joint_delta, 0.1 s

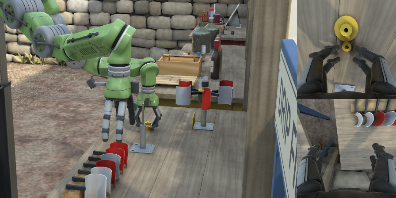R joints 33 69 -17 53 130 134 7, 599 -536 271, 0 0 -100, 0 100 0, 126, tips 18 -74 147, 18 74 147, -18 74 147, -18 -74 147. L joints 1 8 22 60 145 109 -28, 527 207 25, 0 0 -100, 99 14 0, 33, tips 18 25 146, 18 -25 147, -18 -25 147, -18 25 146. Torso joints 823. Base. Camera 929 -1780 718, -19 94 -27, 98 20 1

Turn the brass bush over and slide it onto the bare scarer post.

R500500500501500501499500 L499505487494511476512492t500496500i500505500m500505500r500496500 B500500500
